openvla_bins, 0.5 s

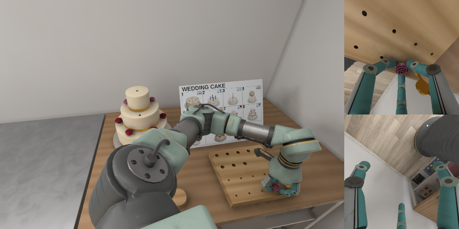R 459 379 -83, 0 80 60, -34 -57 75, 142, tips 0 -82 147, 71 41 147, -71 41 147. L 373 258 587, 14 77 62, 34 -62 70, 28, tips 0 21 147, 19 -11 146, -19 -11 147. Base. Head 70 37. Camera 612, 0 -80 -60

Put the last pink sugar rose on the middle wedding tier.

128 128 128 128 128 128 255 128 128 128 128 128 128 128 128 128 128 110 115 128 128 128 17 128 124 126 124 131 126 133 131 125 128 128 128 128 128
